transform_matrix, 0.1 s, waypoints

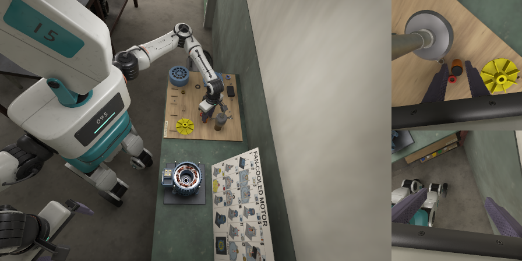R 309 -315 357, 0 0 -100, 0 -100 0, 128. L 385 407 65, 0 0 -100, -24 -97 0, 37. Base. Camera 556 -174 1019, -17 44 -88, 85 51 9
right matrix: 1.000 -0.001 0.001 0.309 -0.001 -1.000 0.000 -0.315 0.001 0.000 -1.000 0.357; gripper: 0.128
left matrix: 0.971 -0.240 -0.001 0.385 -0.240 -0.971 0.001 0.407 -0.001 -0.001 -1.000 0.065; gripper: 0.037
base: 0.000 0.000 0.000

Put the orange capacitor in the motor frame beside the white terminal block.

left matrix: 0.969 -0.246 0.000 0.385 -0.246 -0.969 0.004 0.407 -0.001 -0.004 -1.000 0.065; gripper: 0.020
